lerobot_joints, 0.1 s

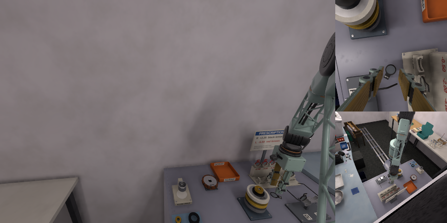R joints 43 40 106 0 34 63, 584 -508 74, 0 0 -100, 96 -27 0, 44. Torso joints 148. Camera 72 199 757, 93 -11 -34, -12 -99 0
{"j1.pos": 42.6, "j2.pos": 40.4, "j3.pos": 106.2, "j4.pos": 0.3, "j5.pos": 33.6, "j6.pos": 62.8, "grip.pos": 25, "t1.pos": 147.9}

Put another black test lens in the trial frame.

{"j1.pos": 42.6, "j2.pos": 42.0, "j3.pos": 106.9, "j4.pos": 0.4, "j5.pos": 31.0, "j6.pos": 62.9, "grip.pos": 25, "t1.pos": 147.9}
